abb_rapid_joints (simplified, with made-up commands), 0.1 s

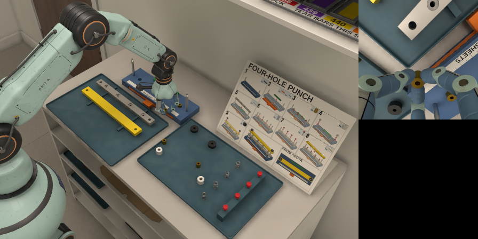R joints 4 50 85 0 41 -19, 574 -38 73, 0 0 -100, 97 26 0, 10, tips 0 -13 146, 11 6 146, -12 6 146. Torso joints 319. Base. Camera -131 -816 1125, 49 48 -73, 70 -71 0
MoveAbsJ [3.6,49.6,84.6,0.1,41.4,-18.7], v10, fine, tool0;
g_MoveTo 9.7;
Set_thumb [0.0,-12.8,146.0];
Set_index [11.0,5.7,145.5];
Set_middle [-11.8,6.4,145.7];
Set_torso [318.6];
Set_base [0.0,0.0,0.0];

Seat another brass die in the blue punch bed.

MoveAbsJ [1.5,51.2,79.5,-0.2,44.9,-14.0], v300, fine, tool0;
g_MoveTo 0.0;
Set_thumb [0.0,-1.2,139.9];
Set_index [-2.3,-2.8,137.5];
Set_middle [2.5,-3.2,136.7];
Set_base [0.0,0.1,0.0];
